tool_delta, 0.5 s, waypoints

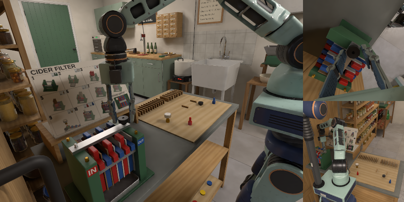R -108 252 494, 0 100 0, 100 0 5, 45. Base. Camera 486, -2 38 93, 100 4 0

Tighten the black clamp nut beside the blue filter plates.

R500500501499500371500
